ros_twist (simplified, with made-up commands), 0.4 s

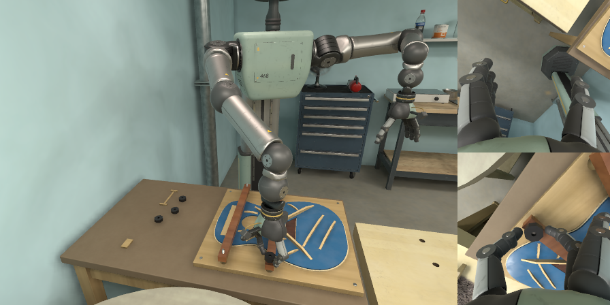R 664 -188 76, 0 -1 -100, -92 -40 0, 38, tips 0 -28 144, 23 98 133, 0 27 146, -23 103 129. L 371 415 276, -1 1 -100, 0 -100 -1, 126, tips 0 76 145, 23 -74 147, 0 -74 147, -23 -74 147. Base. Camera 1226 -391 670, -90 15 -41, 17 98 -3

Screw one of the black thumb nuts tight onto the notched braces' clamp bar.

right_twist: {linear: {x: 0.001, y: 0.000, z: -0.001}, angular: {x: 0.00, y: 0.01, z: 0.06}}
right_gripper: {position: 0.038}
right_thumb: {thumb_x: 0.000, thumb_y: 0.000, thumb_z: 0.000}
right_index: {index_x: 0.000, index_y: 0.000, index_z: 0.000}
right_middle: {middle_x: 0.000, middle_y: 0.000, middle_z: 0.000}
right_ring: {ring_x: 0.000, ring_y: 0.000, ring_z: 0.000}
left_twist: {linear: {x: 0.000, y: 0.000, z: 0.000}, angular: {x: 0.00, y: 0.00, z: 0.00}}
left_gripper: {position: 0.126}
left_thumb: {thumb_x: 0.000, thumb_y: 0.000, thumb_z: 0.000}
left_index: {index_x: 0.000, index_y: 0.000, index_z: 0.000}
left_middle: {middle_x: 0.000, middle_y: 0.000, middle_z: 0.000}
left_ring: {ring_x: 0.000, ring_y: 0.000, ring_z: 0.000}
cmd_vel: {linear: {x: 0.000, y: 0.000}, angular: {z: 0.000}}
